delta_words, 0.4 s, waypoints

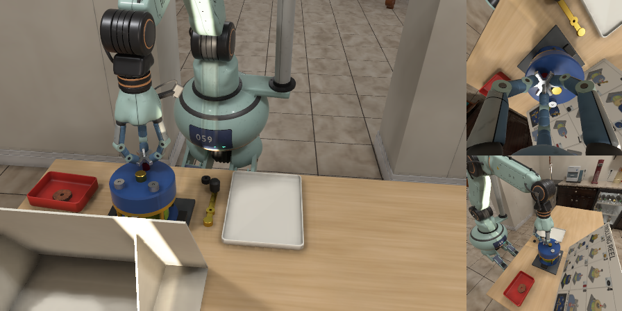R -179 495 723, -1 100 1, 17 1 -98, 24, tips 0 -20 146, 17 10 145, -17 10 146. Base. Camera 661, 0 57 82, 100 0 0

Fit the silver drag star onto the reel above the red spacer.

R right 0 tipnear 1 cw 52 close 15t500508497i489494494m510494495
